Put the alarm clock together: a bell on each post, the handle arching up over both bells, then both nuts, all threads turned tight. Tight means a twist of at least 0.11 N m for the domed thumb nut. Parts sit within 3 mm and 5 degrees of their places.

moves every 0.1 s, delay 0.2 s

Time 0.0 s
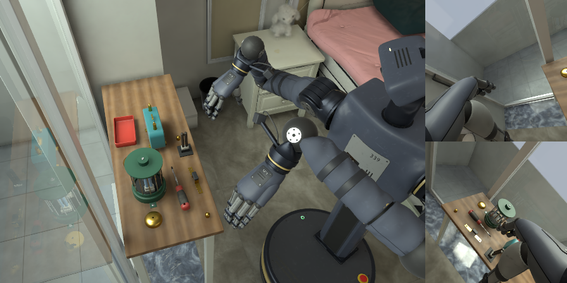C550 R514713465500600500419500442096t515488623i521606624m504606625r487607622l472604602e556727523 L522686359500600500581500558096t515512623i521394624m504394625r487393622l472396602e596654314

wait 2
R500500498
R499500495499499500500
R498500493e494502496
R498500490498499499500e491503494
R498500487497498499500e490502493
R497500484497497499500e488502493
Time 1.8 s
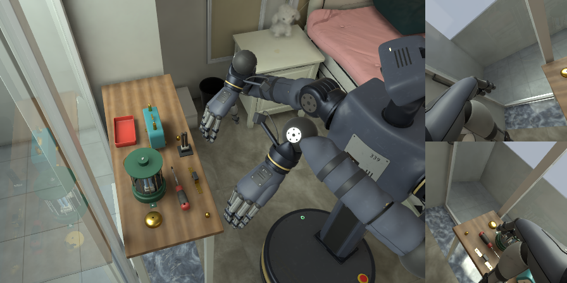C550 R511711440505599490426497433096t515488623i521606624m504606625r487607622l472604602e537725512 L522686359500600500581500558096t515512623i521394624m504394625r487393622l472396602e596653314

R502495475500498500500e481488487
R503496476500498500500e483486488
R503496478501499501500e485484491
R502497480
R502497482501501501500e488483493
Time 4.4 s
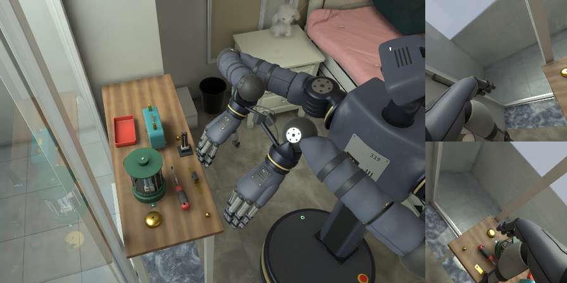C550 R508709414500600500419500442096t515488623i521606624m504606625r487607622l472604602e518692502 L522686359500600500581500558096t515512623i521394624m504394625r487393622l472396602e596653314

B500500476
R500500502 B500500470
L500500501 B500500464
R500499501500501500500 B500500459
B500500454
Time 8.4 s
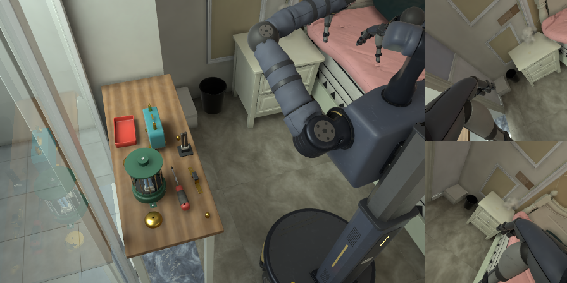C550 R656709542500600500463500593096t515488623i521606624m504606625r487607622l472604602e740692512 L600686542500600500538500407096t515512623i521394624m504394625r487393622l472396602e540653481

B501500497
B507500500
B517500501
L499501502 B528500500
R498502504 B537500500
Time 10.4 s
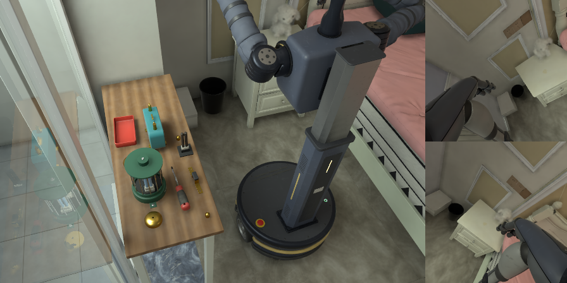C550 R631709623500600500467500594096t515488623i521606624m504606625r487607622l472604602e714692589 L575687625500600500534500406096t515512623i521394624m504394625r487393622l472396602e512653565

B502500503
B501500509
B502500518
B503500526
R498501502500499500500 L497501501 B504500533
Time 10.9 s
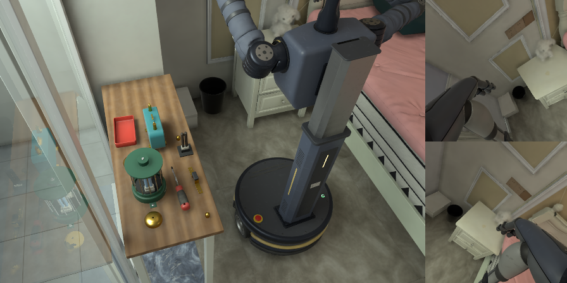C550 R629708627500600500466500594096t515488623i521606624m504606625r487607622l472604602e711692595 L572686628500600500535500406096t515512623i521394624m504394625r487393622l472396602e510653569

B505500539
R499499499 B505500546
B506500553
L499500500 B507500558
L498500500 B508500563
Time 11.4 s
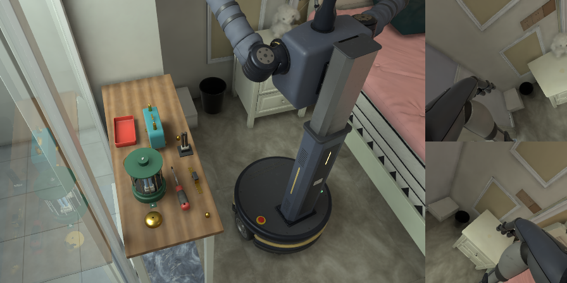C550 R612708632500600500453500588096t515488623i521606624m504606625r487607622l472604602e698692611 L555686626500600500547500412096t515512623i521394624m504394625r487393622l472396602e501653558

L498500500 B509501569
R499500499 B509501573
B509501576
B510501579
B510501581
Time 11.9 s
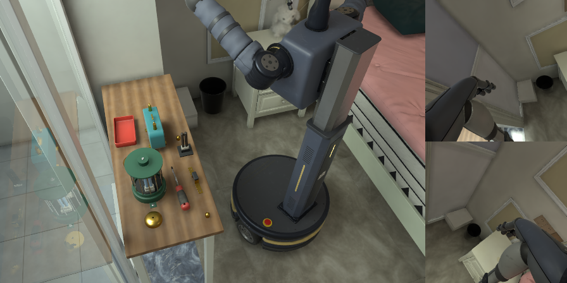C550 R578708635500600500433500574096t515488623i521606624m504606625r487607622l472604602e667692635 L525686615500600500567500426096t515512623i521394624m504394625r487393622l472396602e489653536

B510501583
B510501584
B511501585
B511501584
L500500499 B510501583
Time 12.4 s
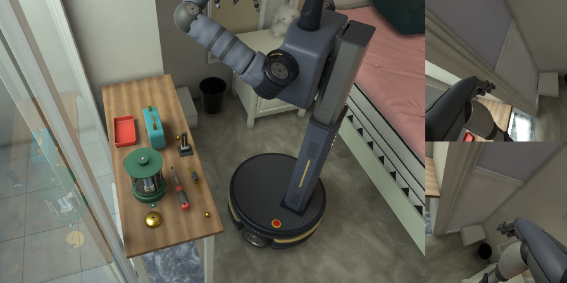C550 R542709627500600500415500553096t515488623i521606624m504606625r487607622l472604602e622692653 L496686594500600500584500446096t515512623i521394624m504394625r487393622l472396602e483653505

B510501581
B510501578
B509501575
B509501571
B508501567
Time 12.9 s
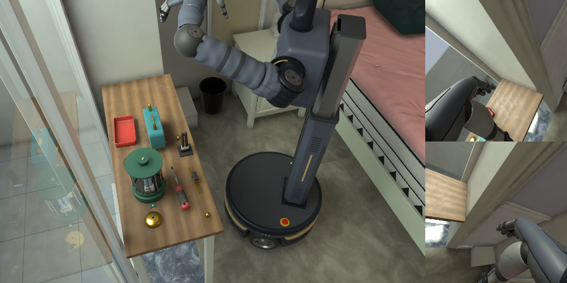C550 R501709605500600500402500522096t515488623i521606624m504606625r487607622l472604602e573692657 L469686559500600500598500478096t515512623i521394624m504394625r487393622l472396602e486653474

B508501562
B507501557
B506501551
B505501544
R501500501 L501499501 B505501538
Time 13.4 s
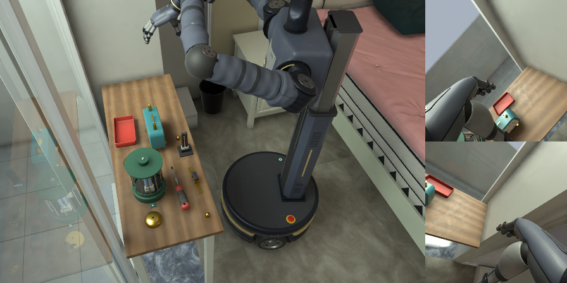C550 R478708582500600500400500497096t515488623i521606624m504606625r487607622l472604602e535692650 L458686528500600500600500502096t515512623i521394624m504394625r487393622l472396602e495653450

B504500531
B503500524
R501499501 L500500501 B502500516
R501499502 L501500502 B501500509
hold
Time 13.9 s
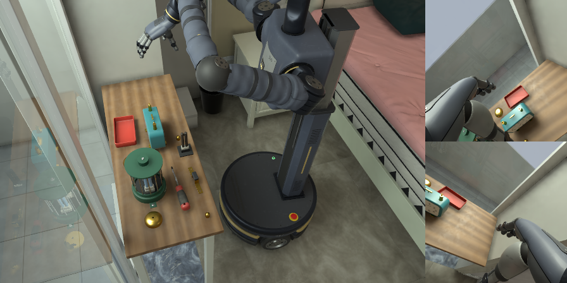C550 R468709567500600500401500484096t515488623i521606624m504606625r487607622l472604602e516692642 L455686511500600500599500516096t515512623i521394624m504394625r487393622l472396602e502653439

hold
hold
hold
hold
Lr500502500
Li501500500m501500500r500520501l501508504
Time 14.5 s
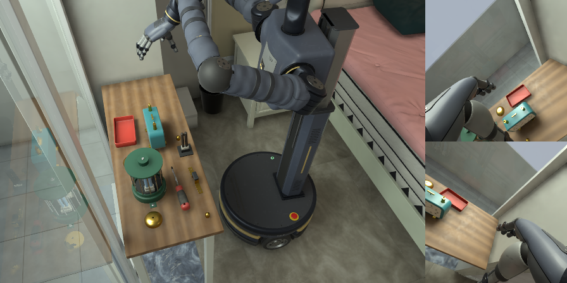C550 R467708565500600500402500482096t515488623i521606624m504606625r487607622l472604602e514692641 L455686510500600500599500517096t515512623i521394624m504394625r487393622l472396602e503653438

Li502500500r501552487l503537506
Lm502500500r502563457l507561486
Li502500500r502543447l506555457
Lr502515460l505527453
Lr501501486
Lr500500498l500499491
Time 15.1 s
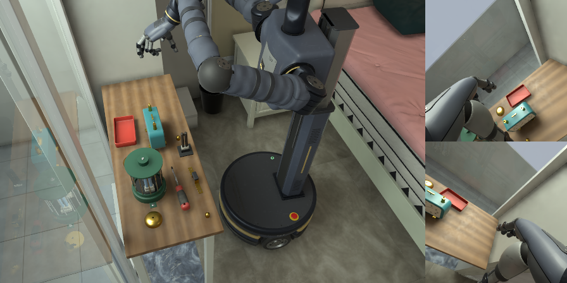C550 R467708565500600500402500482096t515488623i521606624m504606625r487607622l472604602e514692641 L455686510500600500599500517096t515512623i523394624m506394625r489459584l478457590e503653438

Lr500500498
Rr500499500 Lr500499497l500500499
Ri501500500m501500500r500480501l501492504 Lr500500498l500500499
Ri502500500m502500500r501448487l503463506 Lr500500498
Rr502437457l507439486
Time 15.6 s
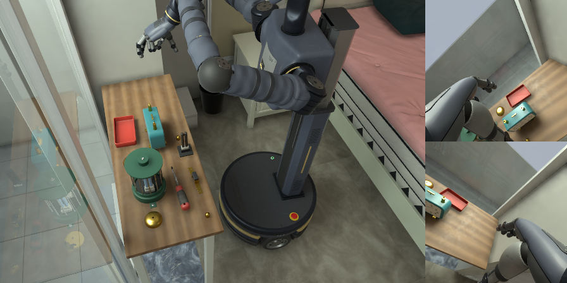C550 R467708565500600500402500482096t515488623i521606624m504606625r487606622l472604602e514692641 L455686510500600500599500517096t515512623i524395624m506394625r490459567l479461560e503653438

Ri502500500r502457447l507445457
Rr502485460l504473453
Rr501498486l501496471
Rr500500498l500500493
R499500498t500504501i500493501m500496500r500500497l500500497 L500501498t500496501i500507501m500504500
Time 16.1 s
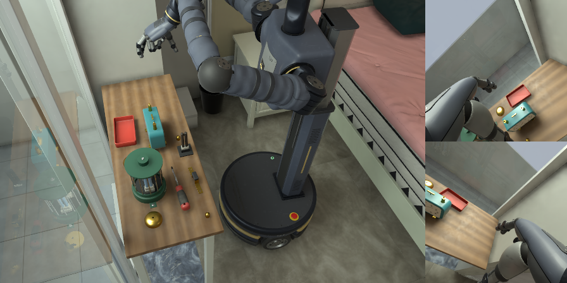C550 R467708565500600500402500482096t515488623i524605624m506606625r490540570l479538565e514692641 L455686510500600500599500517096t515512623i524395624m506394625r490460566l479461560e503653438

R495504487500498500500t500512501i500492501m500488500l500500498 L500505487t500488501i500508501m500512500
R490508475500496500500t500511501i500493501m500488500 L499511473500501500500t500489501i500507501m500512500
R485512462500495500500t500506500i500495500m500495500 L498517460t500494500i500505500m500505500
R482514454500494500500t500501500i500499500m501500500 L498520452500502500500i500501500m500501500
R482515452500494500500t500507501i500496500m500497500r500500499l500500499 L498521450t500493501i500504500m500503500r500500499l500500499e516517456
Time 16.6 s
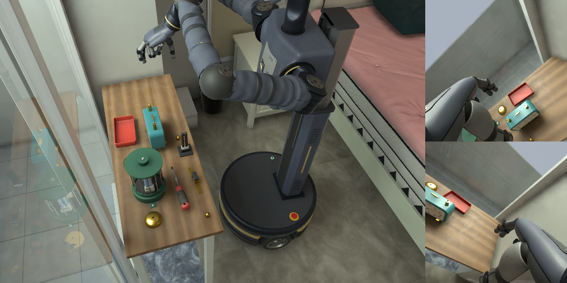C550 R464711559500600500402500479083t515499624i524597626m506595625r490540567l479539560e508693637 L455689503500600500599500516083t515501624i524403626m506405625r490460566l479461560e504656432

R482515453500494501500t500502500i500498500m500497500l501500500 L499520451500501500500t500498500i500502500m500502500r499500500l501500500e519517458
R482515454500493501500t500505500m500498500 L500520452500502500500t500495500m500502500r500500499e522519459
R482515454500493500500t500498500 L499521452t500502500r500500501e524519462
R481515453500494500500 L498521451500501500500
R481515452500494501500t500497500 L498521451500502499500
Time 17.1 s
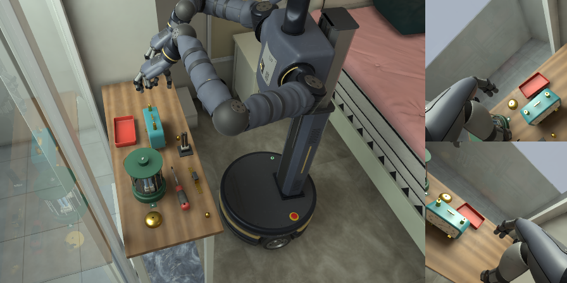C550 R454719533500600500406500467075t515503625i524593626m506593625r490540566l479539559e489699618 L454701476499600500599501513075t515497624i524407626m506407625r490460566l479461560e513665409

R481515453499493501500 L498520451500502500500
R482515454499493501500e486505463 L499520452
R481515454499494501500e488504463 L499521452500501500500
R481515454500494501500e490505462 L499521452500502500500
R481515453500493500500e492505461 L499521451500502500500
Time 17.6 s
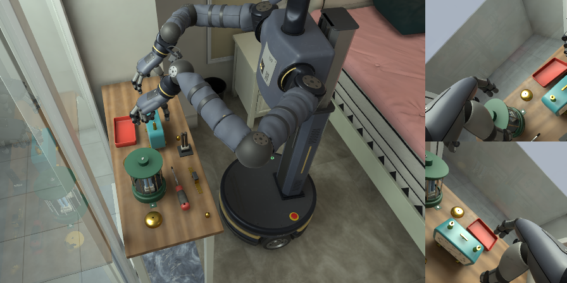C550 R443727508500600500410501456078t515500625i524593626m506593625r490540566l479539560e478703597 L453712450500600500599500511078t515499625i524407626m506407625r490460567l479461560e527676392

R481515453499493500500e494504460 L499521451
R481514454499494501500e496502459 L498520451500501500500
R481515454499494501500 L498520452500502500500
R481517455499493501500 L499522453
R481520456499493501500 L499524453500501500500
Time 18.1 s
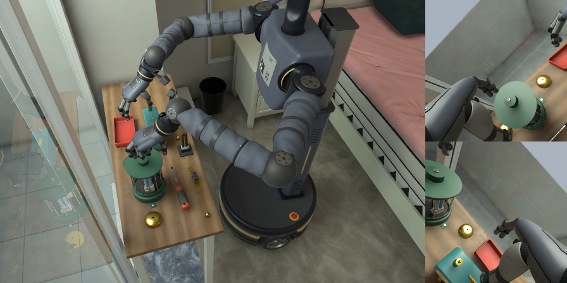C550 R434735485501600501416501446078t515500625i524593626m506593625r490540566l479539560e474705575 L452722426500600500600500508078t515499625i524407626m506407625r490460567l479461560e543684382

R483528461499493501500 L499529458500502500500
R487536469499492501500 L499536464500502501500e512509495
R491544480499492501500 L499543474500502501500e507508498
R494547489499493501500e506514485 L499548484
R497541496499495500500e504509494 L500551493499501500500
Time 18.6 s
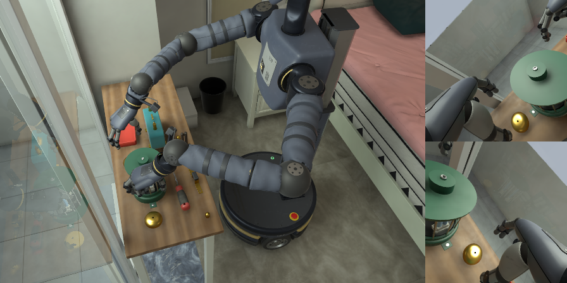C550 R424750462500600501425501434078t515500625i524593626m506593625r490540566l479539560e476708552 L451740401500600501600500504078t515499625i524407626m506407625r490460567l479461560e552690379

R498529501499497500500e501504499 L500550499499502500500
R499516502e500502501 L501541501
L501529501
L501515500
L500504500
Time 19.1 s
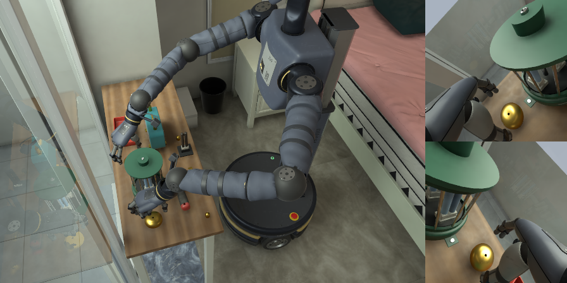C550 R423767460500600500430500429078t515500625i524593626m506593625r490540566l479539560e478712548 L451764398500600500600500501078t515499625i524407626m506407625r490460567l479461560e551696380

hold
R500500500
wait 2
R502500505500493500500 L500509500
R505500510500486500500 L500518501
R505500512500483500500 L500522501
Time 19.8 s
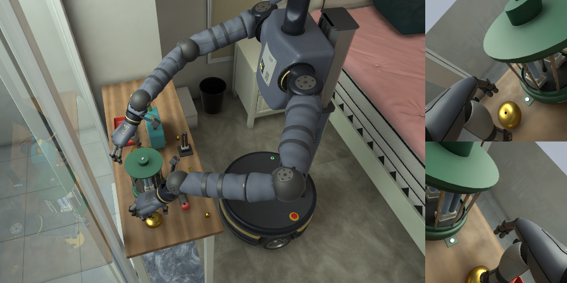C550 R423767460500600500430500429078t515500625i524593626m506593625r490540566l479539560e478712548 L451767398500600500600500501078t515499625i524407626m506407625r490460567l479461560e550697380

R505499512500483500500 L500519501
R505499512500484500500 L501515500
R506500511500484500500 L500510500
R505500511500483500500 L500505500
R505500512500483499500
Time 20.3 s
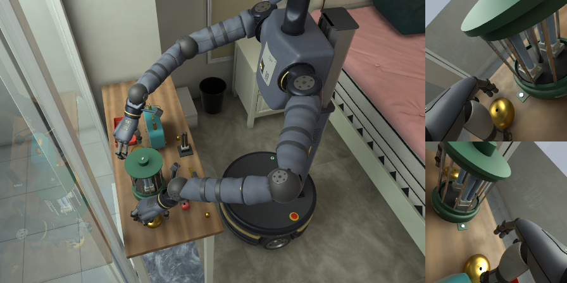C550 R426766466500600500453500412078t515500625i524593626m506593625r490540566l479539560e477714556 L451776398500600500600500501078t515499625i524407626m506407625r490460567l479461560e548701381

R505500512500484499500
R505500510500486500500
R503500506500491500500
hold
hold
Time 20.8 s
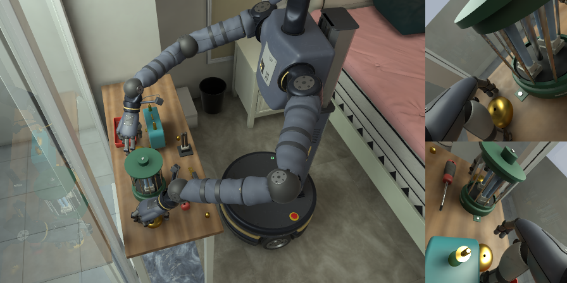C550 R429766472500600500481500402078t515500625i524593626m506593625r490540566l479539560e477716560 L451778398500600500600500501078t515499625i524407626m506407625r490460567l479461560e548701381

R500510501 L500501500
R500519501 L500502500
R500522501
R500519500 Lm500499500
R501515500e501504498
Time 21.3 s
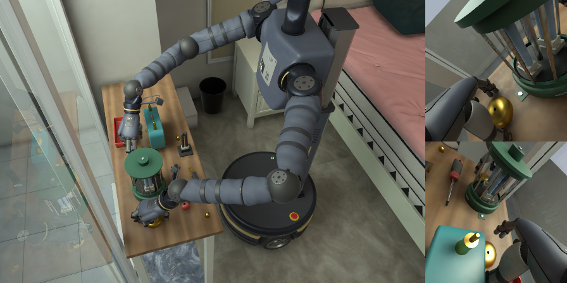C550 R429771472500600500483500401078t515500625i524593626m506593625r490540566l479539560e478718559 L450778398500600500600500501078t515499625i524407626m506407625r490460567l479461560e548701381

R500510500
R499505500
hold
Lm501499501
hold
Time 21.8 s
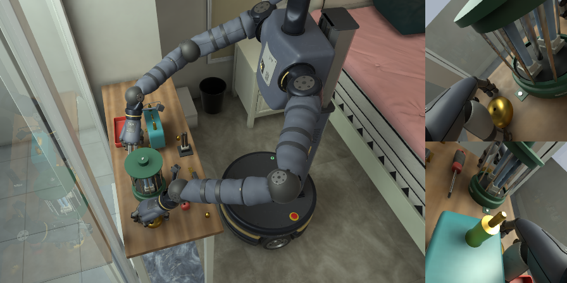C550 R429778472500600500483500401078t515500625i524593626m506593625r490540566l479539560e479721558 L450778398499600500600501501078t515499625i524407626m506407625r490460567l479461560e548701381

Lt500498500i500504500m500504501
Lt500497500m500505500
Li500504500
Lt500497500i500504500m500505500
Lt500497500i500504500m500505500
Li500504500m500505500
Lt500497500i500505500m500505500
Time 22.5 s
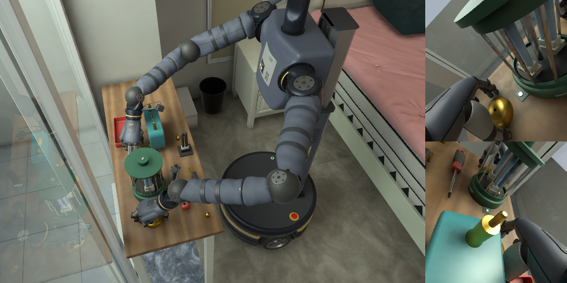C550 R429778472500600500483500401078t515500625i524593626m506593625r490540566l479539560e479721558 L450778398499600500600501501071t515497625i524412626m506410625r490460567l479461560e548701381

Lt500497500i500505500m500505500
Lt500496500i500505500m500505500
Li500505500m500505500
Lt500496500i500505500m500505500
Lt500496500i500505500m500505500
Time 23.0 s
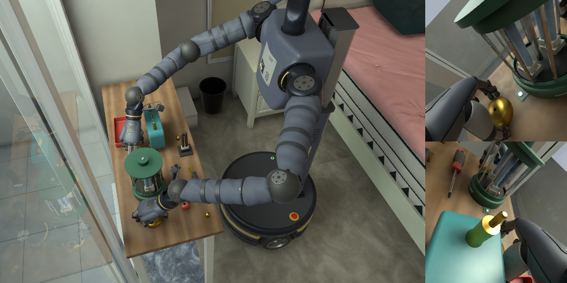C550 R429778472500600500483500401078t515500625i524593626m506593625r490540566l479539560e479721558 L450778398500600500600500501063t515494625i524417626m506416625r490460567l479461560e548701381

Lt500501500i500505500m500500501
Li500505500m500499500
Lt500496500i500501500m500502500r500500499l500500499
Lt500490499i499502499m500504499r500500497l500500498
Lt500489499l500500497
R500501500 Lt501490499i499504499m500505499r500500497
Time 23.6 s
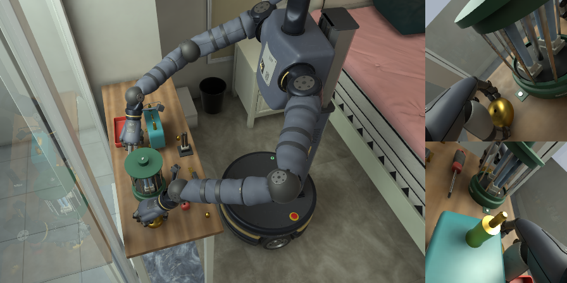C550 R429778472500600500483500401078t515500625i524593626m506593625r490540566l479539560e479721558 L450778398499600500600501501057t515493625i524422626m506420625r490460566l479461559e548701381

R500502500 Li500505500m500506499r500500497l501500497
R500502500 Lr500500497
Lt500491500r500500497l501499498
Lr500500497l500500498
hold
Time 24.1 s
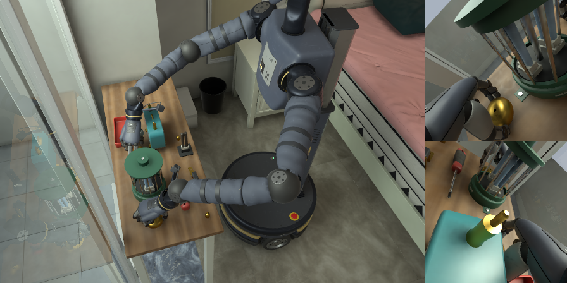C550 R429778472500600500483500401078t515500625i524593626m506593625r490540566l479539560e479721558 L450778398499600500600501501055t516491624i524421625m506421625r490460561l479461555e548701381

Rt500503500i500497500m500496500 Lr500499497l500500498
Rt500504500i500496500m500495500
Rt500504500i500496500
Rt500504500i500496500m500495500 Lr500499499l500499499
Rt500504500i500496500m500495500
Rt500504500i500496500m500495500
Rt500504500i500496500m500495500 Lr499499499l500499499
Rt500504500i500496500m500495500
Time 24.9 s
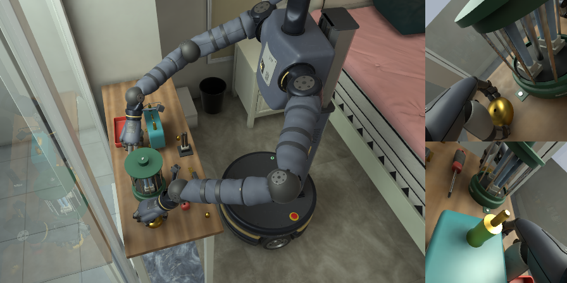C550 R429778472500600500483500401067t515506625i524587626m506588625r490540566l479539560e479721558 L450778398499600500600501501055t516491624i524421625m506421625r490459557l479460552e548701381

Rt500504500i500495500m500495500
Rt500504500i500495500m500495501
Rt500499500i500500499
Ri500501500m500495500
Rm500495500
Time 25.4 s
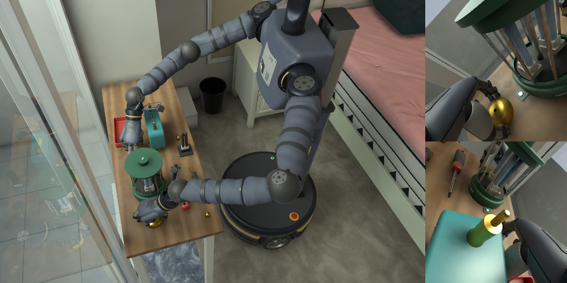C550 R429778472500600500483500401058t515510625i524582626m506583625r490540566l479539560e479721558 L450778398499600500600501501055t516491624i524421625m506421625r490458556l478459551e548701381

Rt500501500i500499501m500499500
Rt500506500i500497500m500499500l500500499
Rt500511499i500495499m500497499r500500497l500500497
Rt500510499
Ri500496499m500494499r500500497l501500497
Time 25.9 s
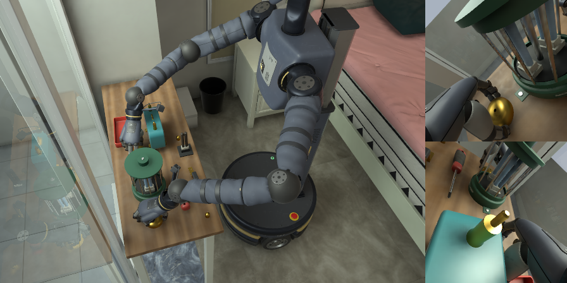C550 R429778472500600500483500401057t515509625i524581626m506581625r490540566l479539559e479721558 L450778398499600500600501501055t516491624i524421625m506421625r490458556l478459551e548701381

Ri499495500r500500497l501501497
Rr500500497
Rr500500497l500500498
R500500500t500509500r500500497l500500498
R500493500 Lt499491500r500499499
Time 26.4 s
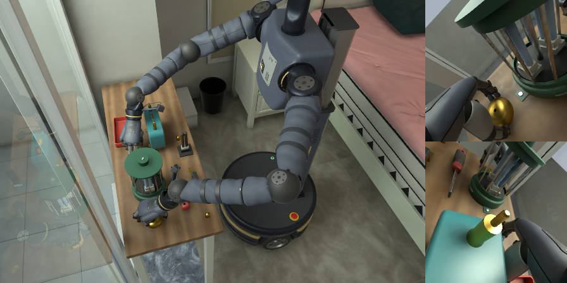C550 R429778472500600500483500401055t515510624i524581625m506581625r490540561l479540555e479721558 L450778398499600500600501501055t516491624i524421625m506421625r490458556l478459551e548701381

R500483500
R499470500500502500500r500501498l500501499
R499461500500505500500
R500454500500510500500
R500452501500514500500r499501499l500501499e491474513
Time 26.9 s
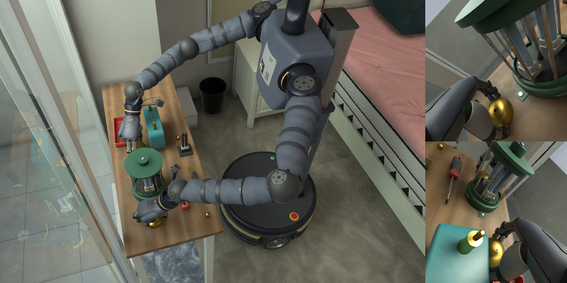C550 R429769472500600500481500402055t515510624i524580625m506580625r491540558l479540552e478718560 L450778398499600500600501502055t515491624i524422625m506421625r490457556l478459551e548701381

R501453506500516500500
R502458513500517500500
R503466524500517499500r500502499
R503473534500517499500
R504481542500517500500
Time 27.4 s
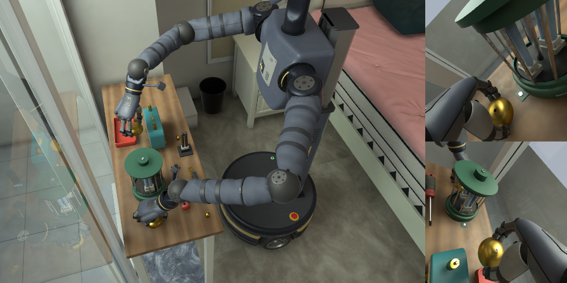C550 R430745476499600500455500411055t515510624i524580625m506580625r490541556l478541551e474706569 L450778398499600500600501501055t515491624i524422625m506421625r490457556l478459551e548701381

R505486546500516500500e505492544
R505488548500516499500e507492542
R505489548501516499500e509493539
R504492546501515499500e511495537
R504496541500514499500e512497533
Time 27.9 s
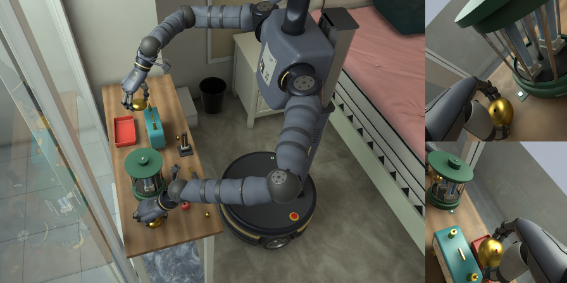C550 R432736500499600500430499429055t515510624i524580625m506580625r490543556l478541551e476701590 L450778398500600500600500501055t515491624i524422625m506421625r490457556l478459551e548701381

R503506527500509499500
R501515512
R500513503501500500500
R500505501501500500500
R500500500
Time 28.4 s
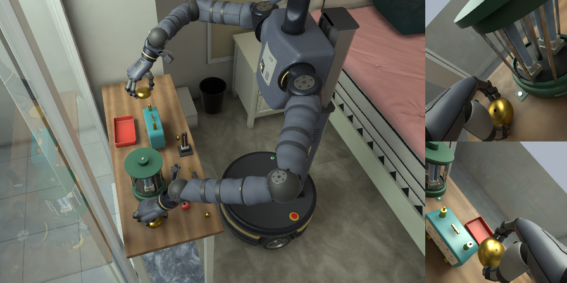C550 R434738515500600500419500441055t515510624i524580625m506580625r490543556l478541551e481701605 L450778398500600500600500501055t515492624i524422625m506421625r490457556l478459551e548701381

hold
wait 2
R506502490
R512504480
R515506477
R514508480
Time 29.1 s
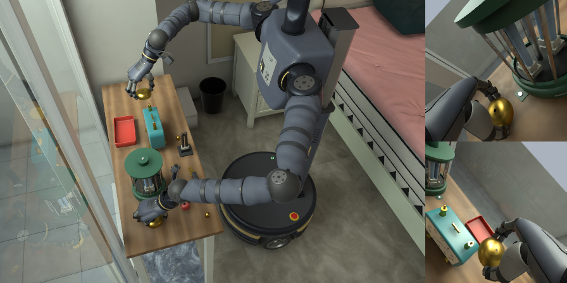C550 R435739514500600500419500441055t515510624i524580625m506580625r490543556l478541551e481702604 L450778398500600500600500501055t515492624i524422625m506421625r490457556l478459551e548701381

R509513488
R503516495
R500511499
Rt501510500i500496500 Lt501490500
hold
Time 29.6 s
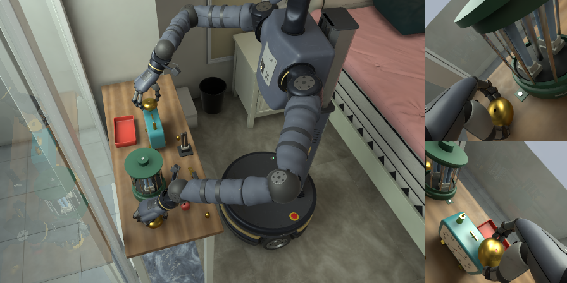C550 R440744505500600500419500441055t515510624i524580625m506580625r490543556l478541551e479706598 L450778398500600500600500501055t515492624i524422625m506421625r490457556l478459551e548701381

hold
R500500500
R500501500
R501504500
R500506500
R500504500
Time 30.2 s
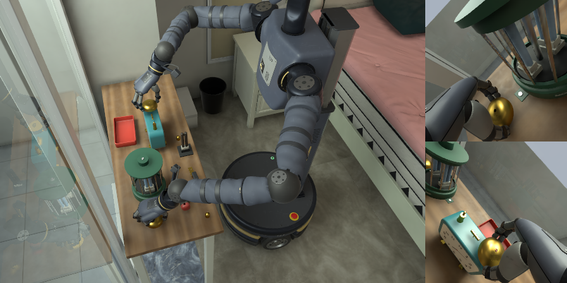C550 R440745506500600500419500441055t515510625i524581625m506580625r490543556l478541551e479706598 L450778398500600500600500501055t515492625i524422625m506421625r490457556l478459551e548701381

hold
hold
R500504500
R500507500
R500506500
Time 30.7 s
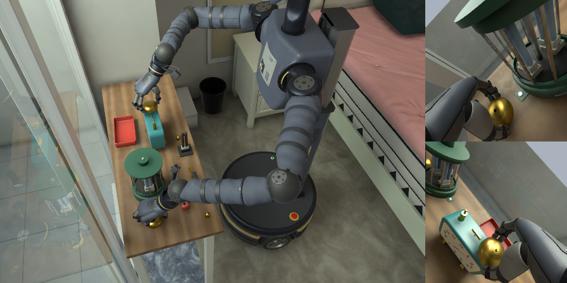C550 R440747506500600500419500441055t515510625i524581625m506581625r490543556l478541551e480707598 L450778398500600500600500501055t515492625i524422625m506421625r490457556l478459551e548701381

hold
hold
hold
Rt500505500i500498500m500498500
Rt501500500i500499500m500499500
Rt500498500i500502500m500501500
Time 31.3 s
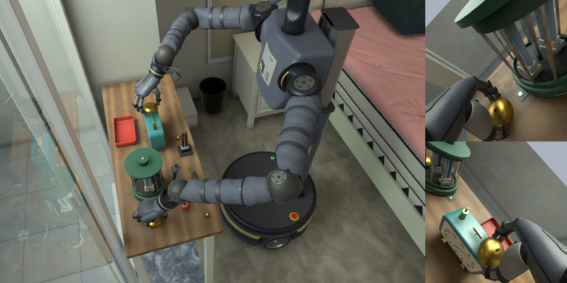C550 R440749506500600500419500441055t515510625i524581625m506581625r490543556l478541551e480708598 L450778398500600500600500501055t515492625i524422625m506421625r490457556l478459551e548701381

Rt500497500i500503500m500503500
Rt500496500i500504500m500504500
Ri500504500m500504500
Rt500499500i500504500m500504500r500499504l500500502
Rl500499503
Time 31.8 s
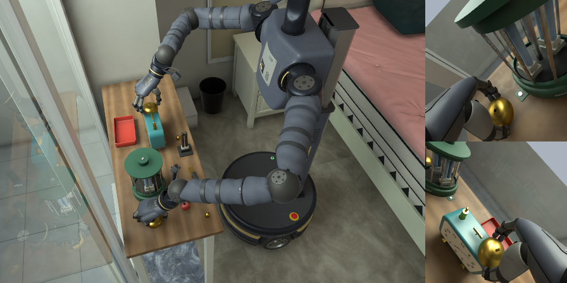C550 R440749506500600500419500441061t515507625i524584626m506584625r490543556l478541551e480708598 L450778398500600500600500501055t515492625i524422625m506421625r490457556l478459551e548701381

R500494501r500498507l501498506 L501497500
R500481501e498488502 L501489500t502490499
R499471509r500500504l500500503e499482507 L499476500
R498469524r500500502l500500502 L499463499
R497474537r500500502l500500502 L500454500
